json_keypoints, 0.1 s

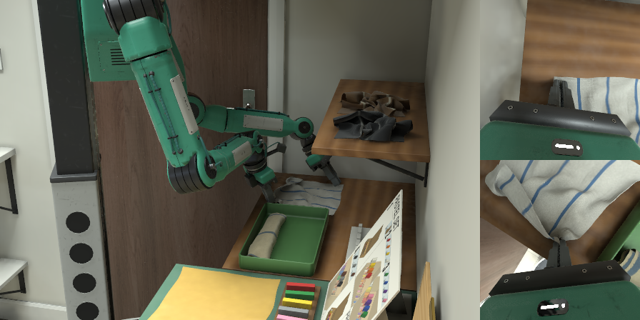R 441 42 818, 35 13 -93, 35 -94 0, 2. L 678 145 817, 52 -30 -80, -50 -87 0, 4. Base. Camera 113 -1744 1629, 12 93 -35, 99 -13 -1
{"right": {"points": [398.2, 25.6, 929.3, 436.7, 52.2, 818.2, 444.4, 31.4, 818.1]}, "left": {"points": [615.7, 180.7, 913.2, 672.0, 134.6, 817.1, 684.2, 155.8, 817.2]}, "base": [0.0, 0.0, 0.000]}

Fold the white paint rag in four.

{"right": {"points": [398.6, 25.5, 928.0, 437.2, 50.8, 816.8, 444.1, 32.0, 816.7]}, "left": {"points": [628.8, 178.5, 911.6, 685.4, 131.2, 815.9, 698.8, 154.8, 816.0]}, "base": [0.0, 0.1, 0.000]}
